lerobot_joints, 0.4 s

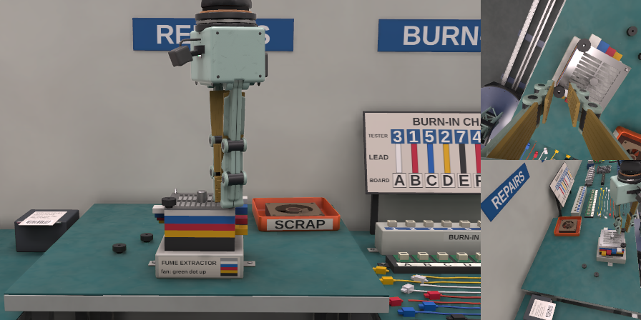R joints 25 39 116 0 26 -45, 641 -291 137, -1 1 -100, 34 -94 -1, 27. Torso joints 163. Base. Camera 613 602 334, 1 -99 -17, -100 -1 0
{"j1.pos": 25.5, "j2.pos": 39.1, "j3.pos": 116.1, "j4.pos": 0.1, "j5.pos": 25.7, "j6.pos": -45.3, "grip.pos": 16, "t1.pos": 163.2, "forward.pos": 0.0, "left.pos": 0.0, "turn_left.pos": 0.0}

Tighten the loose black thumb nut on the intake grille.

{"j1.pos": 25.0, "j2.pos": 38.5, "j3.pos": 117.7, "j4.pos": 0.1, "j5.pos": 23.6, "j6.pos": -44.7, "grip.pos": 15, "t1.pos": 163.2, "forward.pos": 0.3, "left.pos": 0.0, "turn_left.pos": 0.0}
